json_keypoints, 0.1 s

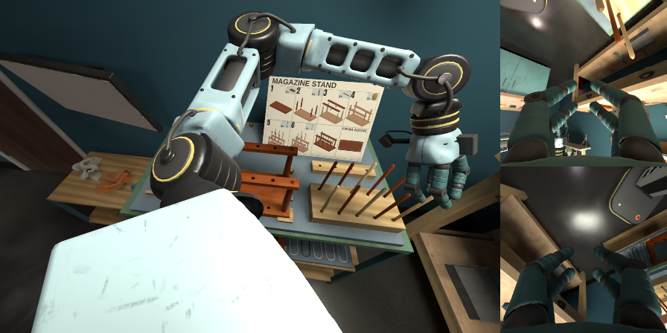R 431 -371 1086, 0 0 -100, -50 87 0, 27, tips 19 -21 131, 19 22 131, -19 21 131, -19 -21 131. L 489 102 1086, 11 -61 -79, 99 17 0, 18, tips 19 17 131, 19 -17 131, -19 -17 131, -19 17 131. Base. Head 68 51. Camera 82 70 1405, 23 58 -78, 93 -38 0
{"right": {"points": [430.7, -372.0, 1205.9, 442.7, -391.8, 1085.8, 419.4, -351.0, 1085.9], "thumb": [18.6, -21.1, 130.7], "index": [18.6, 22.1, 131.0], "middle": [-18.6, 21.0, 131.1], "ring": [-18.6, -21.4, 131.4]}, "left": {"points": [476.3, 174.7, 1180.8, 507.9, 105.3, 1086.3, 470.9, 98.8, 1086.2], "thumb": [18.8, 16.9, 130.9], "index": [18.6, -16.8, 130.8], "middle": [-18.6, -16.7, 130.5], "ring": [-18.6, 16.9, 130.9]}, "base": [0.0, 0.0, 0.000], "head": [1.185, 0.894]}

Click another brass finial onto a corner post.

{"right": {"points": [430.6, -372.0, 1205.9, 442.6, -391.7, 1085.8, 419.5, -351.0, 1086.0], "thumb": [18.6, -21.9, 130.7], "index": [18.6, 21.7, 130.9], "middle": [-18.6, 21.3, 131.2], "ring": [-18.6, -21.3, 131.4]}, "left": {"points": [475.6, 177.2, 1196.3, 510.0, 108.3, 1101.8, 467.4, 100.8, 1101.6], "thumb": [18.8, 21.9, 130.9], "index": [18.6, -21.8, 130.8], "middle": [-18.6, -21.7, 130.5], "ring": [-18.6, 21.9, 130.9]}}
